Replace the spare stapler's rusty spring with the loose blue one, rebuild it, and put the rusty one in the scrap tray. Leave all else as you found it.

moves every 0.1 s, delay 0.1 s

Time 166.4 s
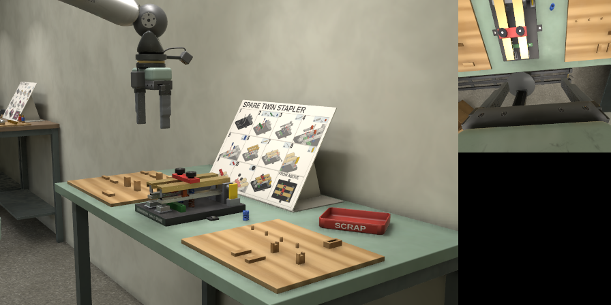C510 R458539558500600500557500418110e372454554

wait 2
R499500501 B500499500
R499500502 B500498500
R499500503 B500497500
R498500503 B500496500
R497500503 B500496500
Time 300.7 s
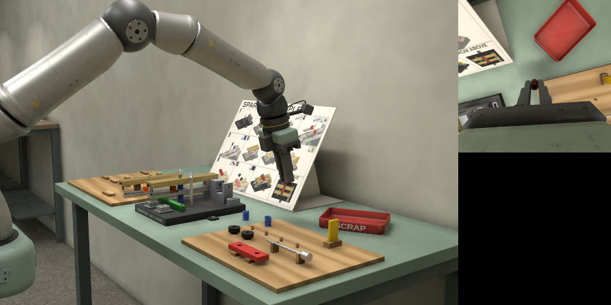C510 R542574565524597511541500409014e458490511

R550508486502505494500
R548508486502504494500
R543510487502503495500
R532514490502502496500
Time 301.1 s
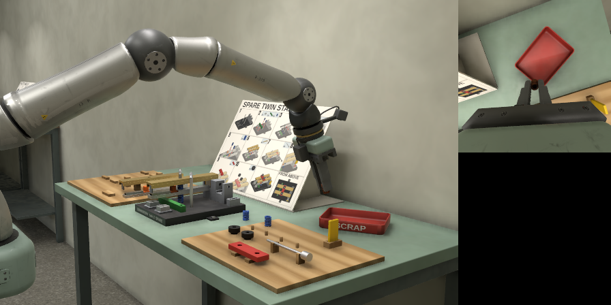C510 R564578558532594511535500406014e467506512

R520517494501502497500
R510516498
R504515500
R501510500
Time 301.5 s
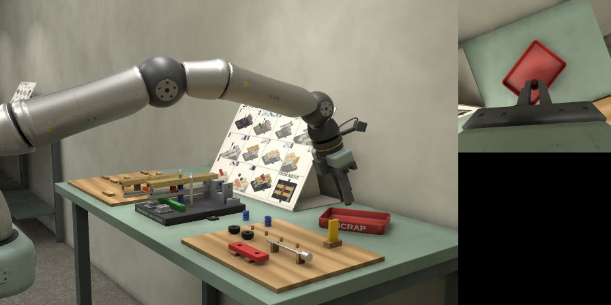C510 R571584556535593512533500406014e470513512

R500506500
hold
hold
hold
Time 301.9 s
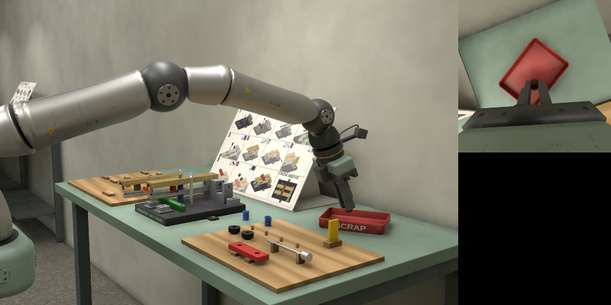C510 R572587556535593512533500406014e470515512

R499505501
R499510501
R500513501501500499500
R500513500
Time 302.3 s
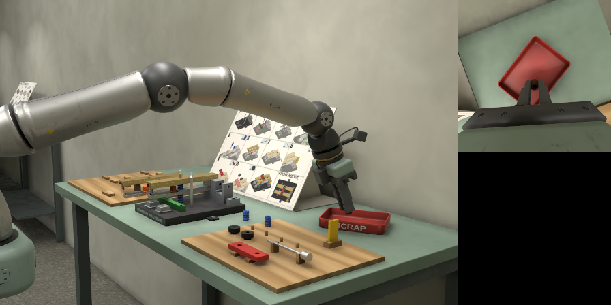C510 R572589556535593512533500406014e470515513

R500511500
R499508500
R499505500
hold
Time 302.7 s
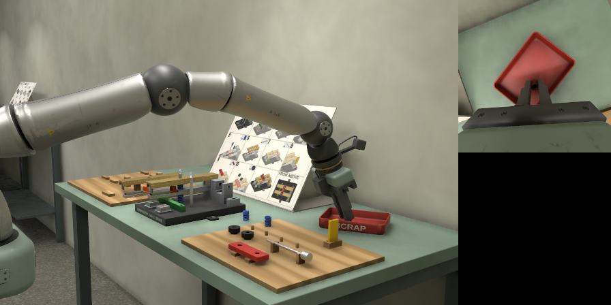C510 R571594557536592513533500406014e471516512

hold
hold
R500500500500500500516
hold
hold
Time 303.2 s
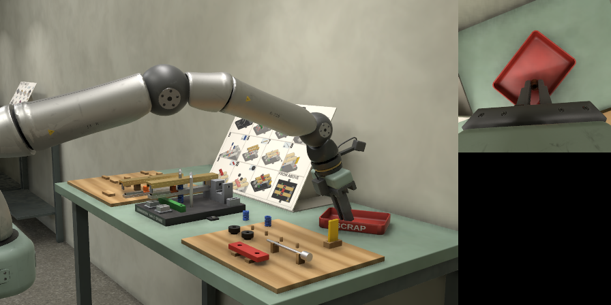C510 R571594556536592513533500406023e471516512

hold
R500499500
R500494500
R498488501500500501500
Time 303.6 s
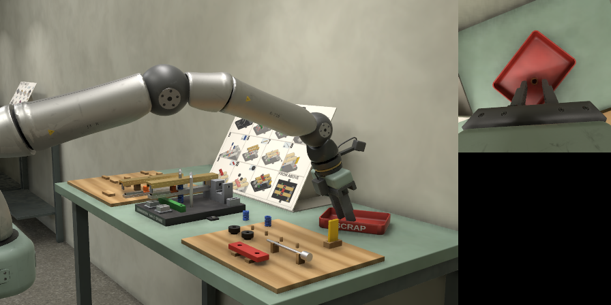C510 R571594556536592513533500406030e471516512

R490483503499499502500
R481482505498497503500
R467486508498495506500
R455493511497494508500
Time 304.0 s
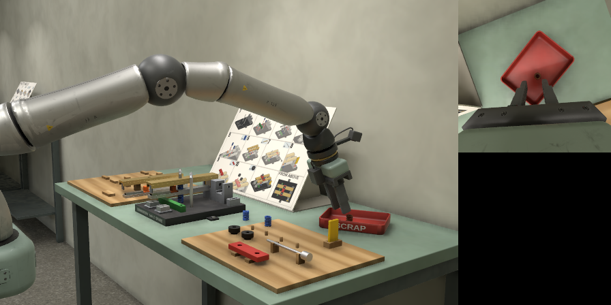C510 R567588558533593512535500406030e469510512

R449496513496494509500e486471497
R447496514496493509500
R448496512495493510500
R447496513495493510500
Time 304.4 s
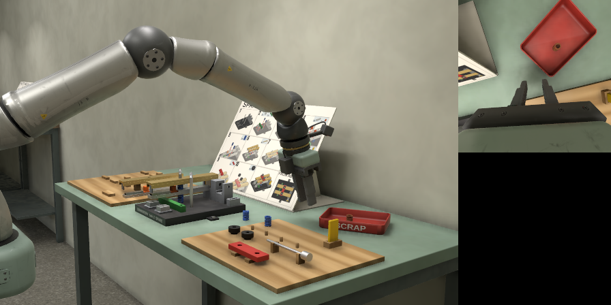C510 R546585563521597510543500410030e462497511

R447497514495493509500
R449497513495493509500
R454498512495494508500
R462501508496495507500
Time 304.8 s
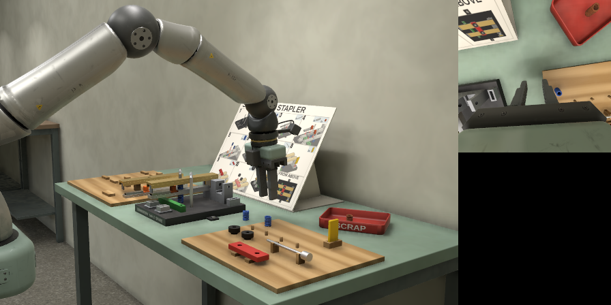C510 R523583568507600504553500415030e456488513

R476506505
R490510503499499502500
R497509501
R500505500
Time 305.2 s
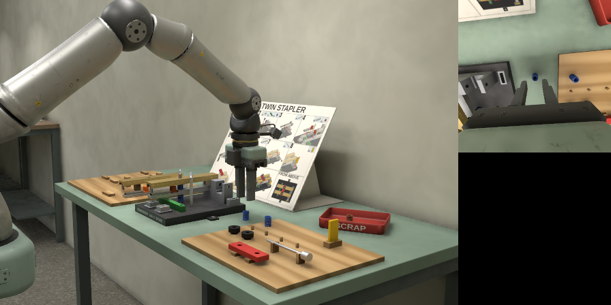C510 R512586571501600500557500418030e453486515

hold
hold
hold
R500505499
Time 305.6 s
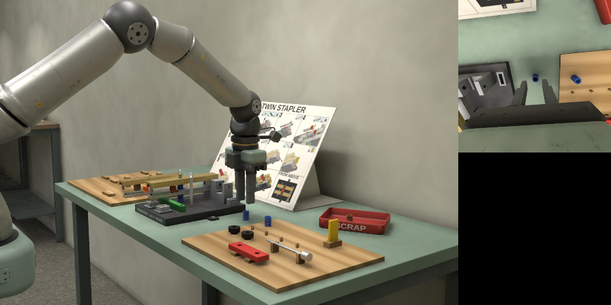C510 R512587571500600500557500418030e454486515

R501510499
R501515499
R501517499
R500515499
